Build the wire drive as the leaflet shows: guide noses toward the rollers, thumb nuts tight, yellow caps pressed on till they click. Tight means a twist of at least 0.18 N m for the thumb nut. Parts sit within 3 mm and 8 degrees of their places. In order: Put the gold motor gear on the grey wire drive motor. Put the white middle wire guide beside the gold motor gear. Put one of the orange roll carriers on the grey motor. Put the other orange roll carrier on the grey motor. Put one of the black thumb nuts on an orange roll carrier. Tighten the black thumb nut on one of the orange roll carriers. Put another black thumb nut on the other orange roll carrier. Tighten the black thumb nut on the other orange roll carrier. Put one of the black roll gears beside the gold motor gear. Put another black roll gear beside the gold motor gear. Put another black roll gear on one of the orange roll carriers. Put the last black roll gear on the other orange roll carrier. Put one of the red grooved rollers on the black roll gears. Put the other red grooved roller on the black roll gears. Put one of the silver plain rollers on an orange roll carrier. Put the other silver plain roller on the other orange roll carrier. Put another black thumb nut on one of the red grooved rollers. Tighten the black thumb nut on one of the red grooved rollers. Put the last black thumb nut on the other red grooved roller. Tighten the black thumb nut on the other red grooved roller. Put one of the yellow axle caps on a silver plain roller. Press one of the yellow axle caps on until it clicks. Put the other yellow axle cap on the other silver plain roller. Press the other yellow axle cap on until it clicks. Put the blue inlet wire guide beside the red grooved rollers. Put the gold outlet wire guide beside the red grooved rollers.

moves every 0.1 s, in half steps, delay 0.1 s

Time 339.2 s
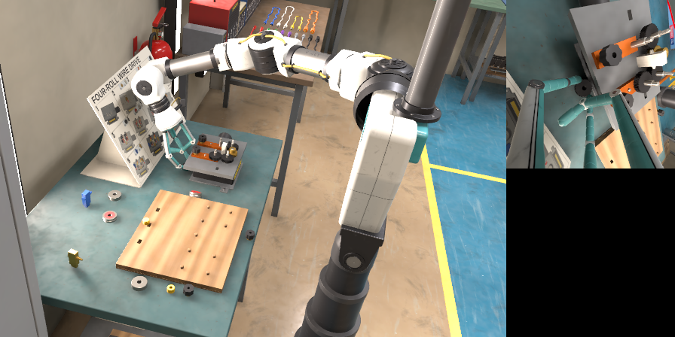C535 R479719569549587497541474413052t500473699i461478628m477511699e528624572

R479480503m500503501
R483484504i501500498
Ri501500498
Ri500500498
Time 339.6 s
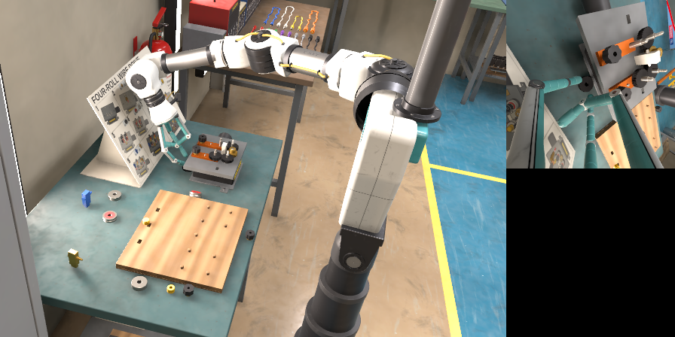C535 R476717570549587497541473413052t500473699i462478625m477513700e525623570

Ri500500497
Rt500494500i500500498m496502500
hold
Rm496502500
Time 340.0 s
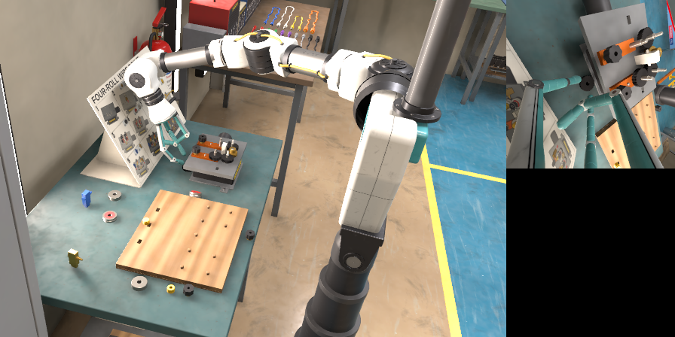C535 R476716571549587497541474413056t500469699i462478622m475515700e525623569

Rm497502500
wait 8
R502496497
hold
hold
R512498493501496510500
R520502491504492519500
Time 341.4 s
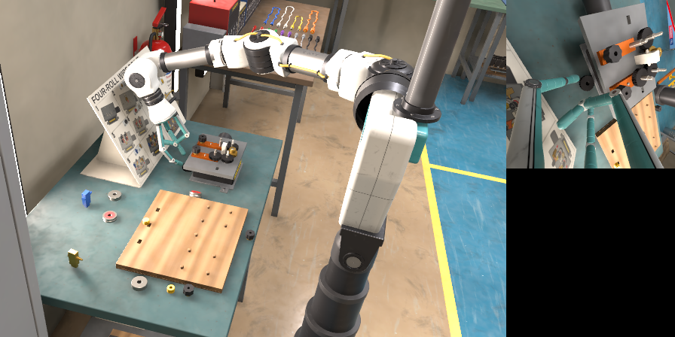C535 R476716570549587497541474413061t500467699i462478622m471517700e525623570

R527508491505490522500
R527516491502492518500
R522524492501494513500
R518528495
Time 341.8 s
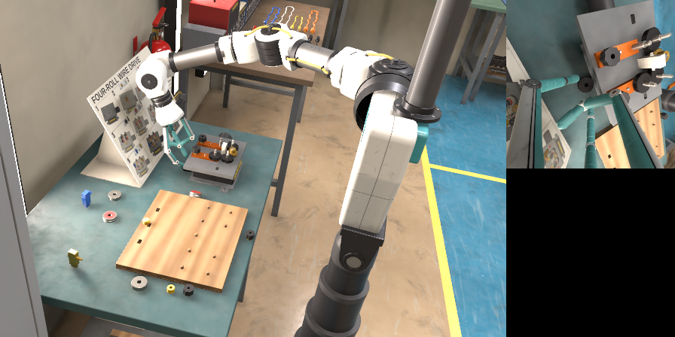C535 R478718570540592501548480414061t500467699i462478622m471517700e533620578

R514524497
R511518498
R507510497
hold
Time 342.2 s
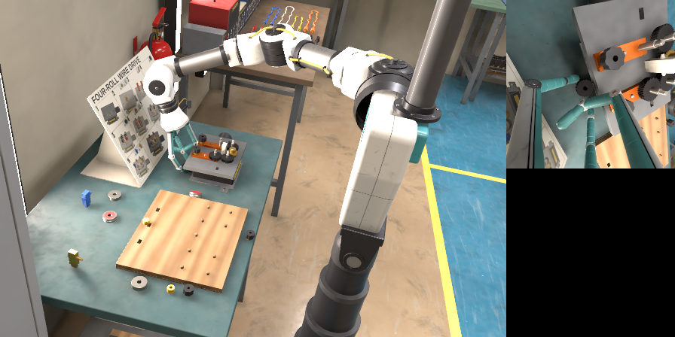C535 R480723570537593501549481415061t500467699i462478622m471517700e536622580

hold
Rt500506501m506496501
Rt500505501m505496501
Rm505495501
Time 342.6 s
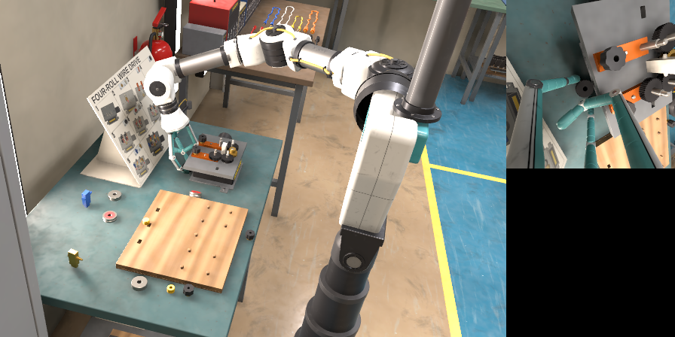C535 R480723570537593501549481415055t500471700i462478622m475515700e536622580

Rm506494500
Rm507494499
Rm506494498
Rm503495498
